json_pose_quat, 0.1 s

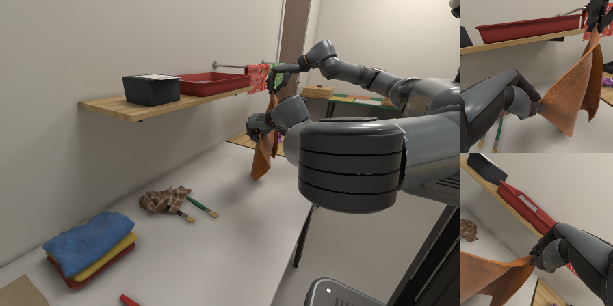R 566 -154 1184, 35 6 -93, 92 18 36, 0, tips 15 38 124, 24 51 125, 6 53 125, -13 48 121. L 532 20 1051, 15 -52 -84, -98 4 -20, 0, tips 16 -38 124, 24 -51 125, 6 -48 125, -13 -47 121. Base. Camera 263 689 1317, 46 -77 -43, -85 -52 2
{"right": {"position": [0.566, -0.154, 1.184], "rotation": [0.120, 0.626, 0.758, 0.139], "gripper": 0.000, "thumb": [0.015, 0.038, 0.124], "index": [0.024, 0.051, 0.125], "middle": [0.006, 0.053, 0.125], "ring": [-0.013, 0.048, 0.121]}, "left": {"position": [0.532, 0.020, 1.051], "rotation": [0.123, 0.644, -0.711, 0.255], "gripper": 0.000, "thumb": [0.016, -0.038, 0.124], "index": [0.024, -0.051, 0.125], "middle": [0.006, -0.048, 0.125], "ring": [-0.013, -0.047, 0.121]}, "base": [0.000, 0.000, 0.000]}

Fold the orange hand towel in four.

{"right": {"position": [0.560, -0.161, 1.183], "rotation": [0.115, 0.620, 0.765, 0.130], "thumb": [0.023, 0.080, 0.099], "index": [0.022, 0.025, 0.111], "middle": [0.006, 0.039, 0.117], "ring": [-0.013, 0.047, 0.121]}, "left": {"position": [0.533, 0.027, 1.067], "rotation": [0.084, 0.639, -0.729, 0.229], "thumb": [0.023, -0.080, 0.100], "index": [0.022, -0.024, 0.110], "middle": [0.006, -0.035, 0.117], "ring": [-0.012, -0.047, 0.120]}}
